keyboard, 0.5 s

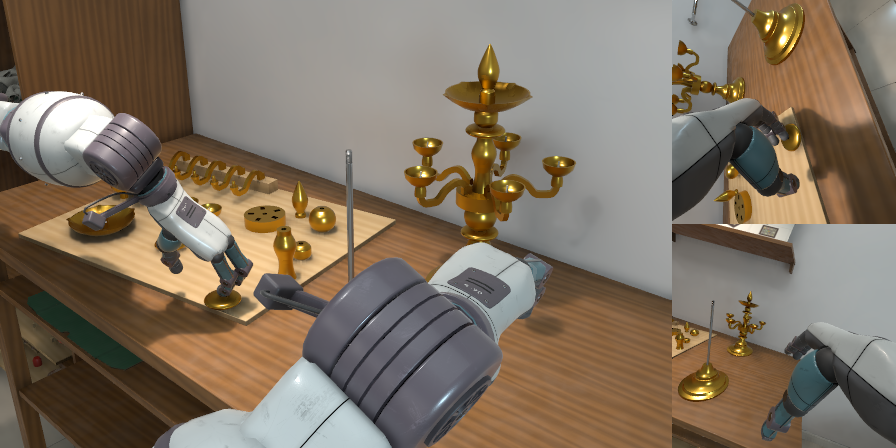R 95 387 566, 3 86 51, 65 -41 64, 119, tips 21 -14 152, 30 130 154, 6 130 155. L -229 606 1122, -10 86 49, -94 -25 24, 65, tips 21 -15 153, 33 -99 154, 9 -101 154. Base. Camera 664, -1 42 91, 100 3 0

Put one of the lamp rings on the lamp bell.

L> d29 s36 q4 z3
